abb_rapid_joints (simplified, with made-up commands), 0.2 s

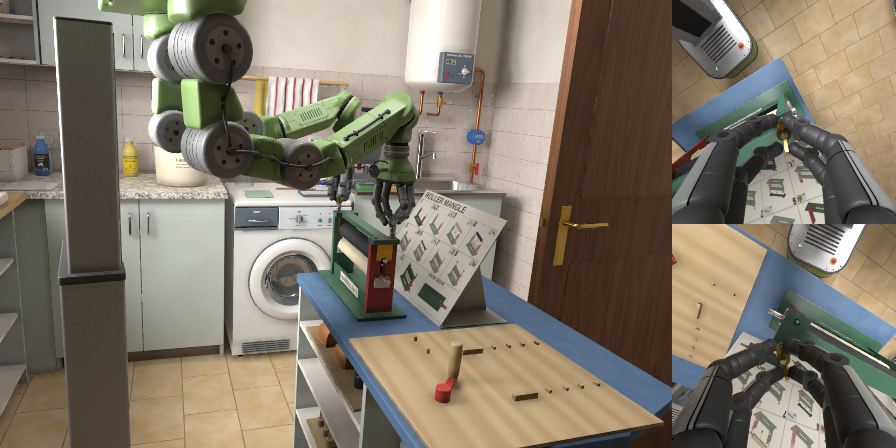R joints -14 5 62 51 111 158 13, 544 -86 249, 2 0 -100, -38 93 -1, 5, tips 18 -15 147, 18 6 147, -18 12 147, -18 -7 147. L joints 2 -3 85 27 125 140 -5, 545 217 250, -1 1 -100, 62 78 0, 3, tips 19 5 147, 18 -14 147, -18 -8 146, -18 14 147. Torso joints 828. Base. Camera -118 -1154 524, 42 88 -23, 91 -42 6
T_ROB_R: MoveAbsJ [-13.8,4.6,62.1,50.7,111.1,157.6,12.9], v10, fine, tool0;
T_ROB_R: g_MoveTo 4.9;
T_ROB_R: Set_thumb [18.1,-14.8,146.8];
T_ROB_R: Set_index [18.4,6.1,146.7];
T_ROB_R: Set_middle [-18.4,11.9,146.9];
T_ROB_R: Set_ring [-18.4,-6.6,147.0];
T_ROB_L: MoveAbsJ [2.2,-2.7,84.6,27.1,125.3,140.5,-5.1], v10, fine, tool0;
T_ROB_L: g_MoveTo 2.7;
T_ROB_L: Set_thumb [18.7,4.7,146.9];
T_ROB_L: Set_index [18.4,-14.0,146.8];
T_ROB_L: Set_middle [-18.4,-8.0,146.4];
T_ROB_L: Set_ring [-18.4,13.7,147.0];
Set_torso [827.5];
Set_base [0.0,0.0,0.0];

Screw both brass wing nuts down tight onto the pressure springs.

T_ROB_R: MoveAbsJ [-14.1,6.2,59.0,54.0,104.2,164.7,35.5], v80, fine, tool0;
T_ROB_R: g_MoveTo 0.0;
T_ROB_R: Set_thumb [18.1,2.0,140.3];
T_ROB_R: Set_index [18.4,-9.9,137.1];
T_ROB_R: Set_middle [-18.4,-9.9,136.9];
T_ROB_R: Set_ring [-18.4,8.8,138.4];
T_ROB_L: MoveAbsJ [2.1,-3.0,88.3,22.6,127.0,138.0,-31.8], v100, fine, tool0;
T_ROB_L: g_MoveTo 0.0;
T_ROB_L: Set_thumb [18.6,1.8,145.4];
T_ROB_L: Set_index [18.4,-8.5,144.8];
T_ROB_L: Set_middle [-18.4,-2.5,144.4];
T_ROB_L: Set_ring [-18.4,8.3,144.9];
Set_torso [823.6];
Set_base [0.0,-0.1,0.0];
